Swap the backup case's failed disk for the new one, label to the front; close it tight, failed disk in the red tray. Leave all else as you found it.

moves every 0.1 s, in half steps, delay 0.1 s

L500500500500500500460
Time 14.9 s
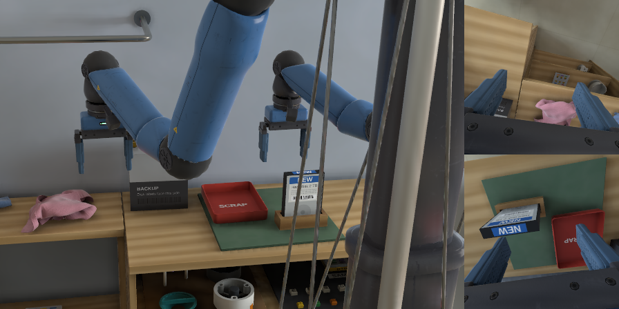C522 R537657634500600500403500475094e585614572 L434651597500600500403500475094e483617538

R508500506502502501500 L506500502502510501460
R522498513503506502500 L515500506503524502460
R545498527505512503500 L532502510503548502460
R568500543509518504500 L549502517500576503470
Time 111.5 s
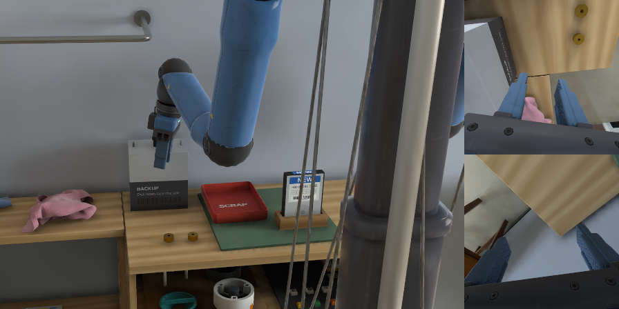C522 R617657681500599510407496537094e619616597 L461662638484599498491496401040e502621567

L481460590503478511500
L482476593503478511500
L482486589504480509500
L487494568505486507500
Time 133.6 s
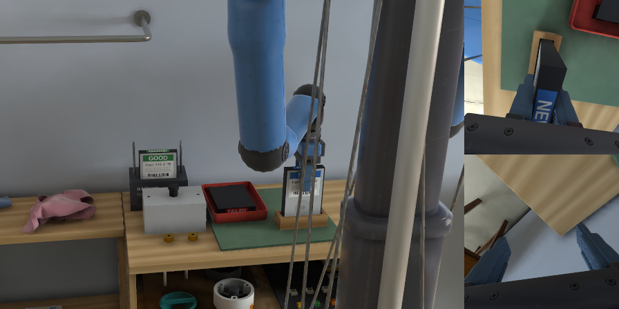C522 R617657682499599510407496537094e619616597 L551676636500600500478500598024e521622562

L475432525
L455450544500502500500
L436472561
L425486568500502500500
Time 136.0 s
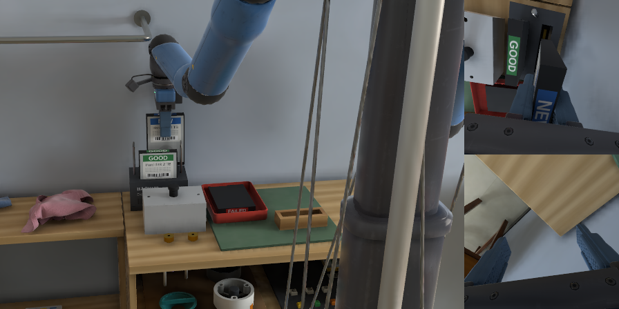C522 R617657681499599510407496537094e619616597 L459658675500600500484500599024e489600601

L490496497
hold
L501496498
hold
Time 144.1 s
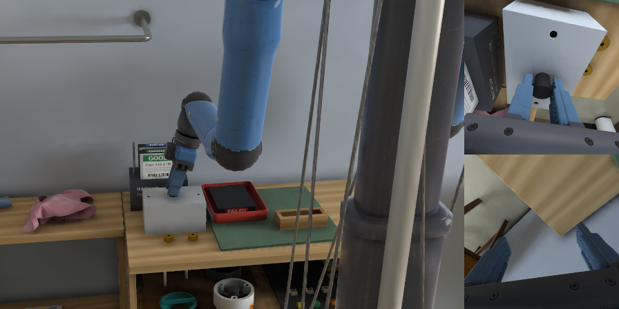C522 R617657681499599510407496537094e619616597 L468683636473596495516500401027e507623562

L500474500
L500446500
L500416500
L501400498503500502500
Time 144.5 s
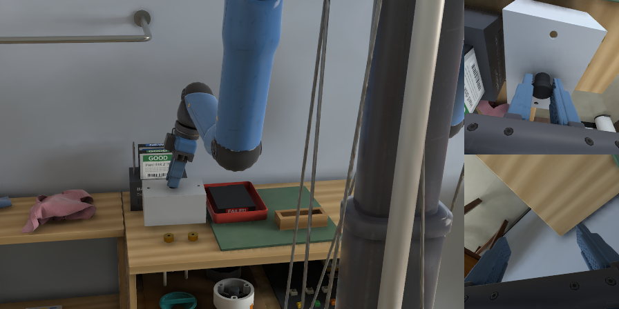C522 R617657681500599510407496537094e619616597 L468674636473596496516500401027e507623562

L504396493507502504500
L504396493510502506500
L500396500512502507500
L493404517512502507500
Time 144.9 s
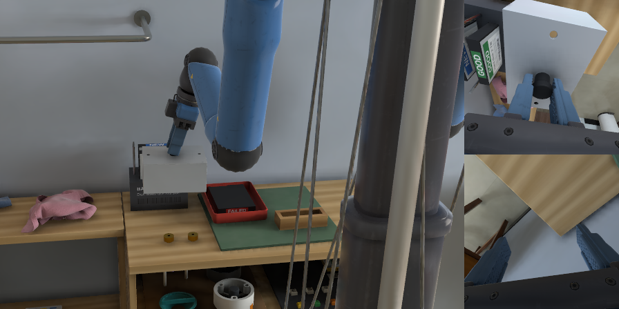C522 R617657681499599510407496537094e619616597 L468651635470595502515507401027e507623562

L485416540510502506500
L474436563507500504500
L467460584500500500500
L462480596495500497500
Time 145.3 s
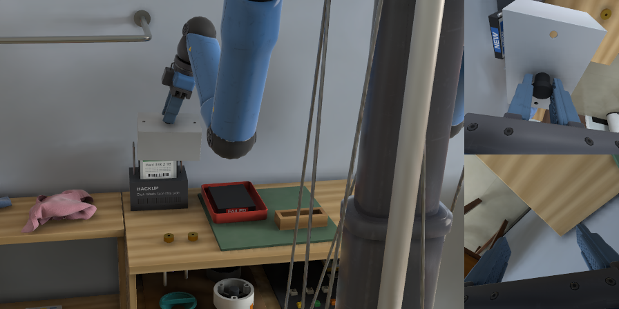C522 R617657681499599510407496537094e619616597 L464635646467594508514513402027e504620571

L460492599491498495500
L467500584490498494500
L477506558485498494500
L487506532487498495500
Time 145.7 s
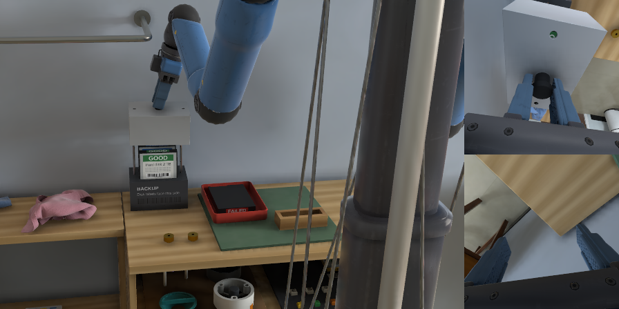C522 R617657682500599510407496537094e619616597 L456634665471596500515504401027e497608592

L496502511
hold
hold
hold
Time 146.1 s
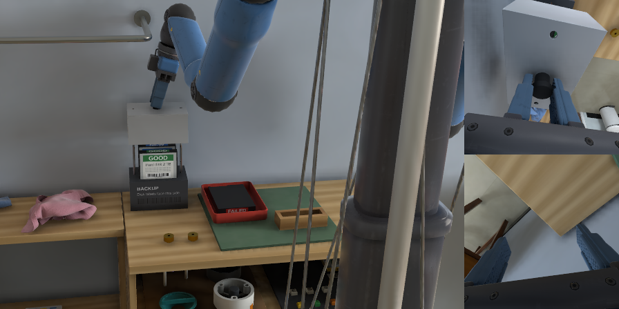C522 R617657681500599510407496537094e619616597 L455635668472596495516500401027e494603598

L501514498
L500532500
L500558500
L500572500
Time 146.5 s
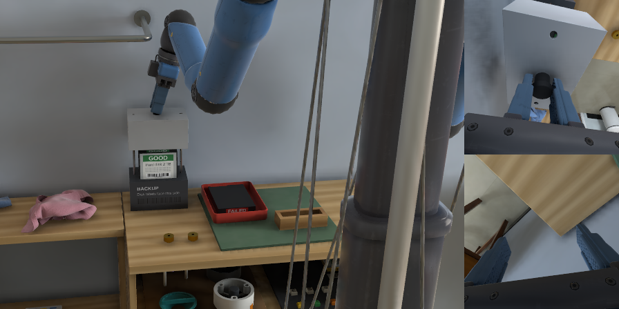C522 R617657681499599510407496537094e619616597 L455640668472596495516500401027e495604597

L501566498500502500500
L501550498
L501534498
L501524498
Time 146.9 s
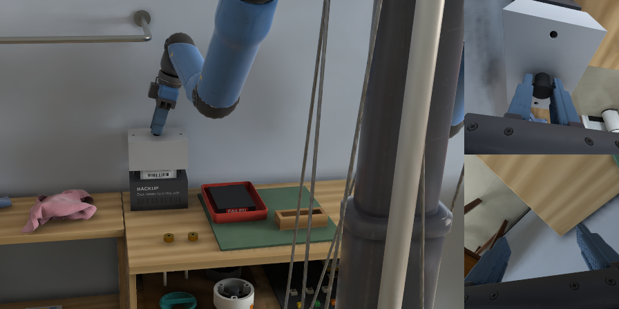C522 R617657681500599510407496537094e619616597 L455654668472596495515500401027e496606595

L501520498
L501518498
L501520498
L500520500
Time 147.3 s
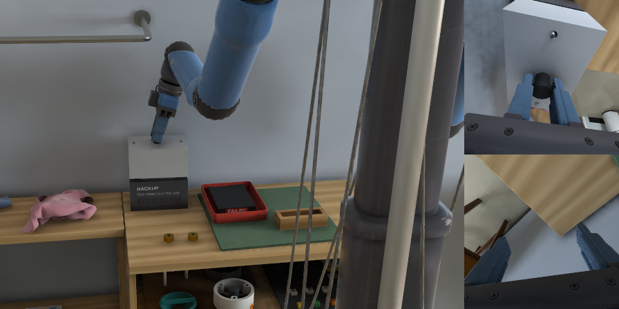C522 R617657681499599510407496537094e619616597 L455660668472596496515500401027e496607595

hold
L503504499
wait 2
L500502500500500500515
hold
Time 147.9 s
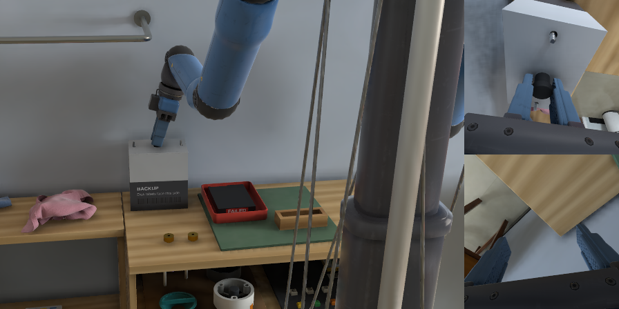C522 R617657681499599510407496536094e619616597 L455662668472596495515500401027e496607595

hold
hold
L500496500
L501480498
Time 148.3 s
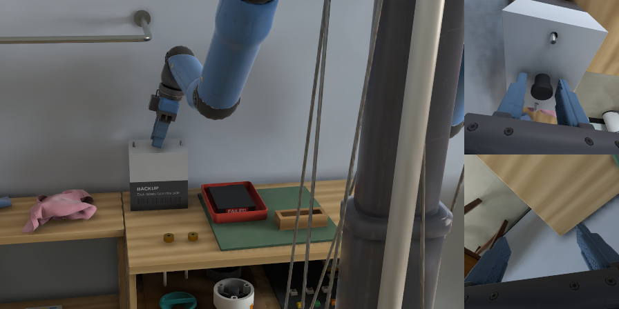C522 R617657681499599510407496537094e619616597 L455662668472596495515500401042e496607595

L501460498501498498500
L501438494502496497500
L503428486504492493500
L509460464505488491500
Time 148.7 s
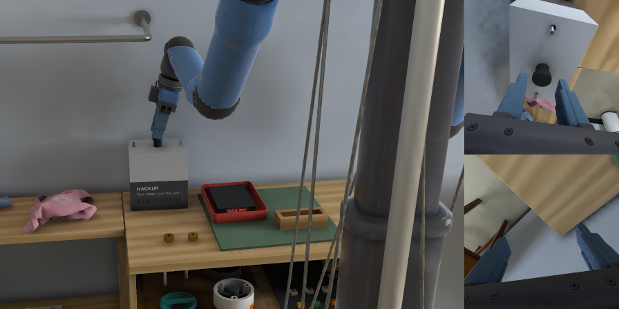C522 R617657681499599510407496537094e619616597 L455654668474596496517500401042e496607595

L513506441503486490500
L515544428503488490500
L515566424503488490500
L517574420503488490500
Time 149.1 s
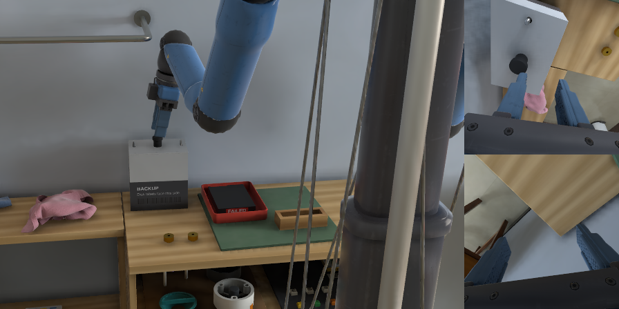C522 R617657681499599510407496537094e619616597 L458653656481598497526502403042e497613585

L519574421503490490500
L518574423503490490500
L516574422501488489500
L516574422501488489500
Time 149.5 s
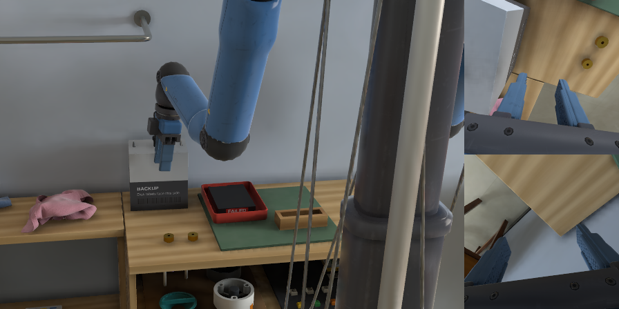C522 R617657681499599510407496537094e619616597 L462669639489599499534503406042e501621567

L518574423502490492500
L516574422502490492500
L516568426502490492500
L513552443501492494500
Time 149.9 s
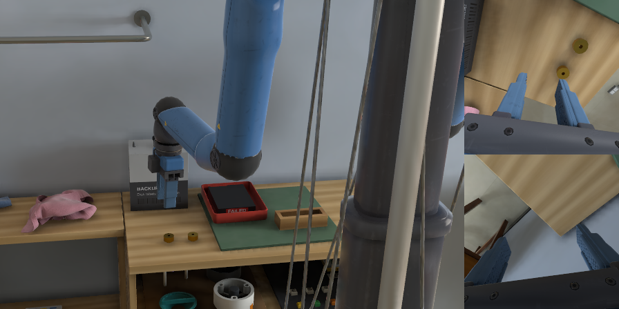C522 R617657681499599510407496537094e619616597 L466686622496600500542501409042e507624552

L509536464500494496500
L504518481
hold
hold
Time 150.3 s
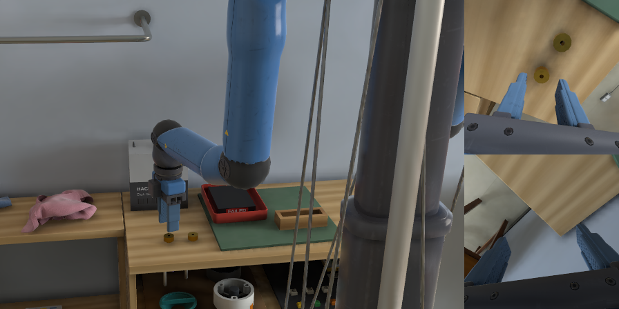C522 R617657681499599510407496537094e619616597 L468695613500600500547500411042e511625546

hold
hold
hold
L500510500500496500496
L499522502500492500500
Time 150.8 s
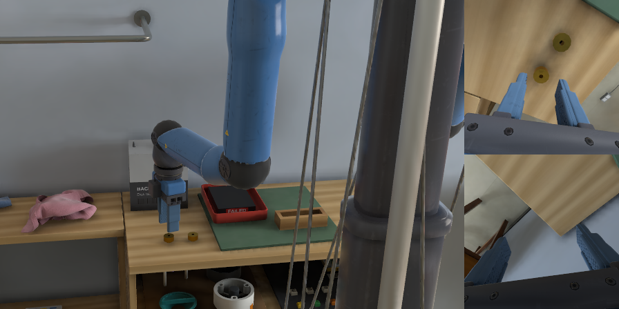C522 R617657681499599510407496537094e619616597 L468695613499600500546500411042e511625546

L499532502
L500536500500498500500
L500532500
L500524500
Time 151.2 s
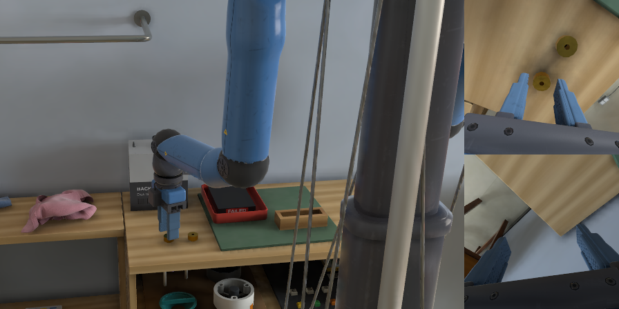C522 R617657681499599510407496537094e619616597 L468701613500600500550500413038e510625547

L500512500
hold
hold
L500500500500500500474
hold
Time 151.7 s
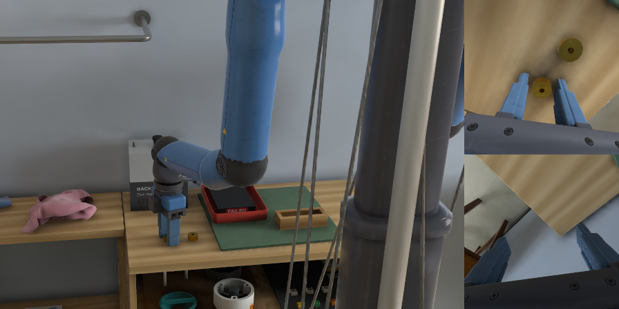C522 R617657681499599510407496537094e619616597 L468705613500600500550500413038e509625548

hold
hold
hold
hold
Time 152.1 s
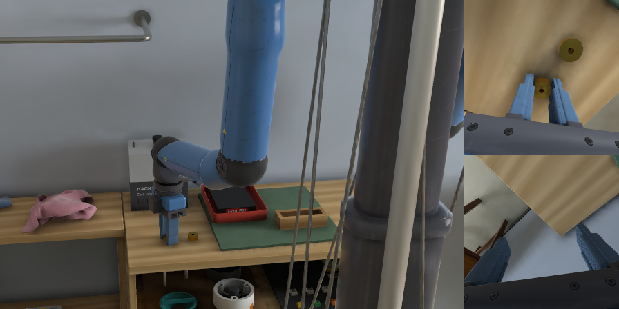C522 R617657681499599510407496537094e619616597 L468705613500600500550500413024e509625548

L499496497
L498480499
L497458501500498500500
L489432508500494500500
L478410515500492500500
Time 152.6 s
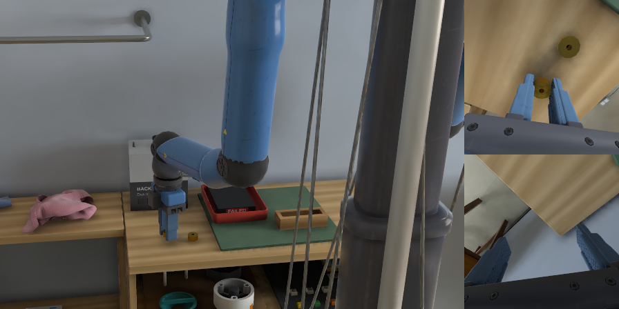C522 R617657681500599510407496537094e619616597 L467700613499600500550500414024e510625547

L462406522500490500500
L452410528498490499500
L447412532498490499500
L446412534500490500500
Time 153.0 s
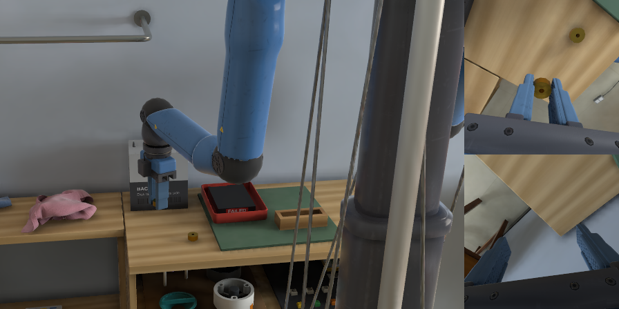C522 R617657681499599510407496537094e619616597 L460680617500600500556500417024e506624552

L447416541500490500500
L450422552500490500500
L456436570500490500500
L462454584500490500500
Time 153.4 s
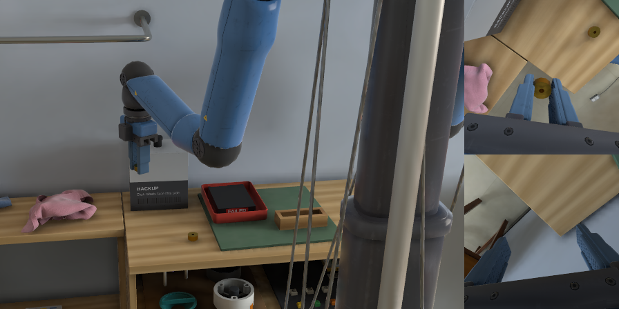C522 R617657681499599510407496537094e619616597 L448661627500600500563500422024e496620565

L470474598500490500500
L478488605500490500500
L484496603502490501500
L486500595502492501500
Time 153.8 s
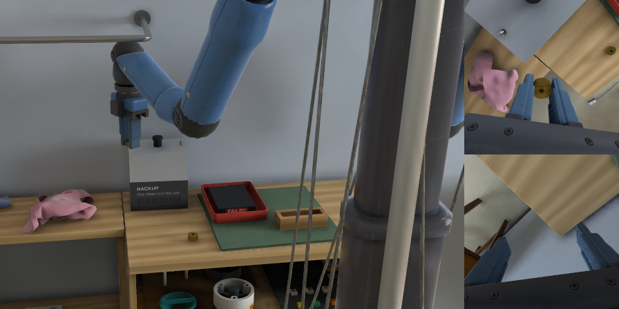C522 R617657681500599510407496537094e619616597 L441655648500600499569499427024e485611583

L491504569502494501500
L496508539502496501500
L498508515
hold
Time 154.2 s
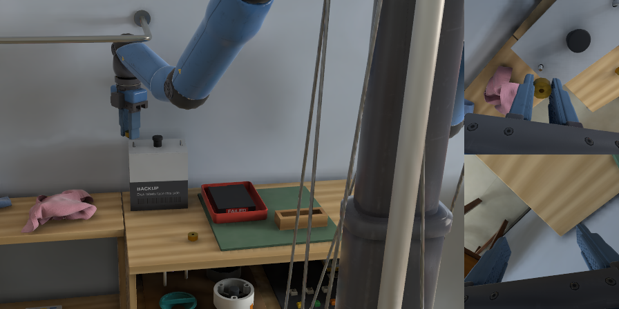C522 R617657682500599510407496537094e619616597 L439656663500600499572500431024e480601595

hold
L500500500
hold
L501500503
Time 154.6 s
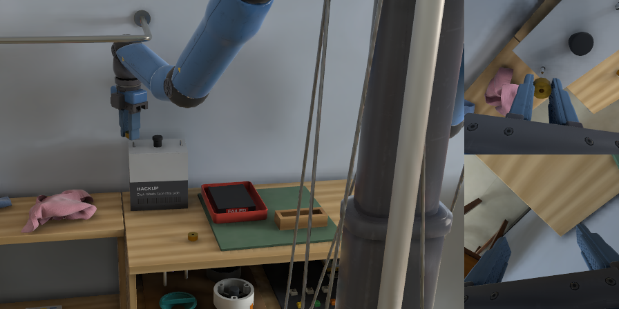C522 R617657681499599510407496537094e619616597 L438656664500600500572500431024e480600596

L507504508
L512510511
L509518508
L505524503
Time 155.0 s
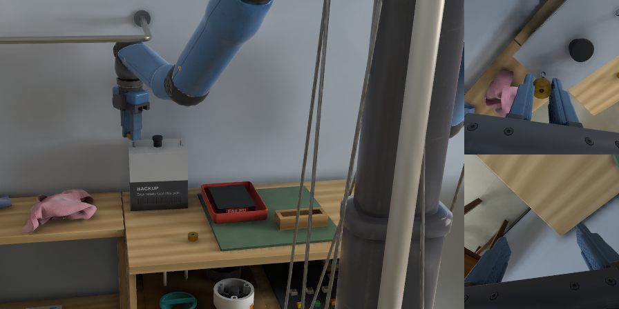C522 R617657681500599510407496537094e619616597 L440658665500600500572500431024e481600597

L502524501
L500518500500508500500
L500508500500546500500
L500504500502590501500
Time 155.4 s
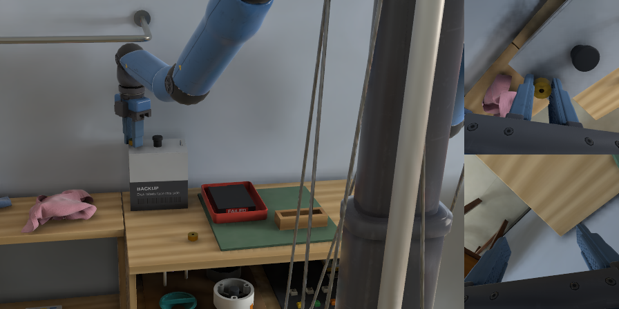C522 R617657681499599510407496536094e619616597 L440662666500600499571500429024e481599597

L500504500500610500500
L500504500500612500500
L500504500501614498500
L500504500500614500500
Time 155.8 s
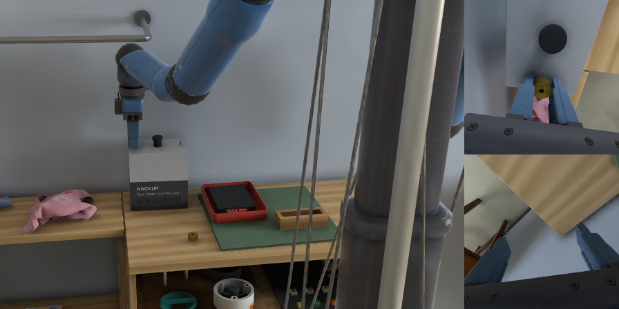C522 R617657681499599510407496536094e619616597 L440662666499600500503500400024e481600597

L500504500500614500500
L500504500498614499500
L500504500500612500500
L500504500500612500500
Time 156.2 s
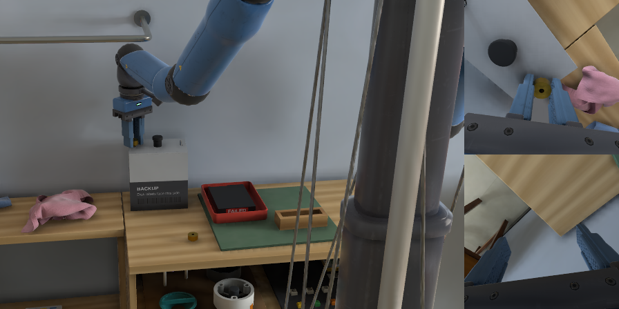C522 R617657681499599510407496537094e619616597 L440662666500600500425500433024e481600597

L500504500498614499500
L500504500500614500500
L500504500500614500500
L500504500500614500500
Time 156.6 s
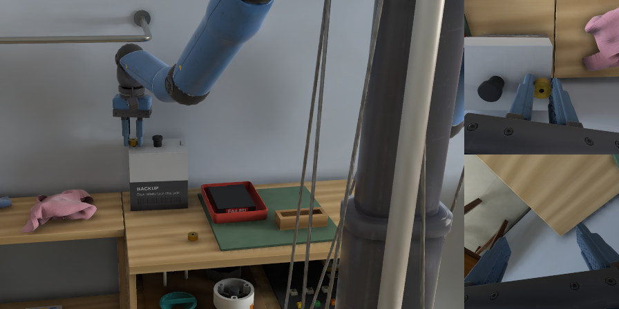C522 R617657681499599510407496537094e619616597 L440662666500600501401500513024e481600597

L500504500500614500500
L500504500500612500500
L500504500500614500500
L500504500500614500500
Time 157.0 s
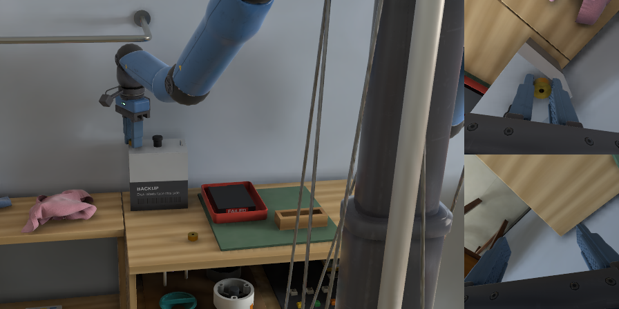C522 R617657681499599510407496537094e619616597 L440662666500600500445500584024e481600597

L500504500500614500500
L500504500500614500500
L500504500500614500500
L500504500500606500500
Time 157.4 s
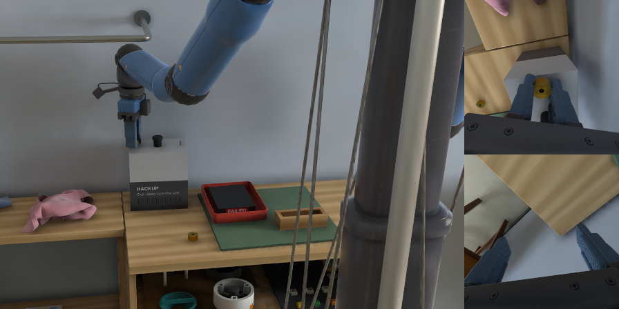C522 R617657681499599510407496537094e619616597 L440663666500600500528500596024e481599597

L500504500500566500500
hold
L500504500500504500500
hold
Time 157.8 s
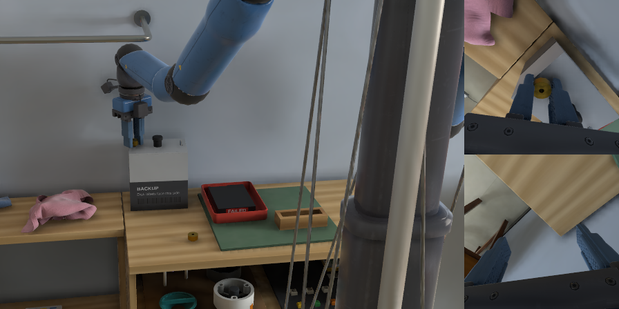C522 R617657681499599510407496537094e619616597 L440663666500600500571500570024e481599597

L500504500500500500510
L500502500500500500508
L500500500500498500500
L500500500500494500500
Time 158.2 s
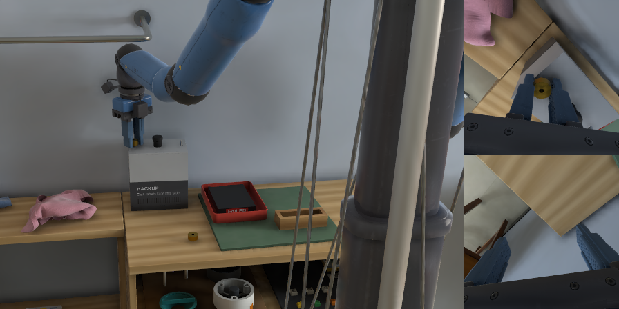C522 R617657681499599510407496537094e619616597 L440663666500600500571500570031e481599597

L500498500500484500500
L501498498500448500500
L501498498500410500500
L500500500500394500500
